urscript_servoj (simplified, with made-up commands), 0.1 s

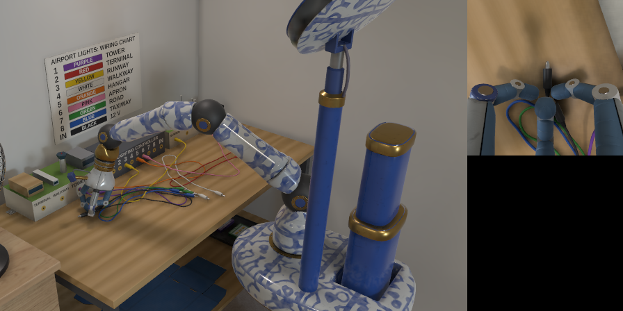R joints -26 47 -9 70 28 56 61, 615 280 5, 7 32 -95, 58 -78 -22, 21, tips 0 -18 132, 16 8 133, 18 -10 95. Torso joints 393. Base. Camera -513 1217 960, 49 -74 -46, -82 -57 4
servoj([-0.4490, 0.8190, -0.1607, 1.2300, 0.4825, 0.9719, 1.0571])
rq_move(217)
set_thumb([0.000, -0.018, 0.132])
set_index([0.016, 0.008, 0.133])
set_middle([0.018, -0.010, 0.095])
set_torso([0.393])
set_base([0.000, 0.000, 0.0000])

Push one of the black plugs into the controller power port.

servoj([-0.4488, 0.8218, -0.1600, 1.2307, 0.4831, 0.9687, 1.0562])
set_thumb([0.000, -0.018, 0.133])
set_middle([0.017, -0.010, 0.096])
set_base([0.000, 0.000, -0.0001])
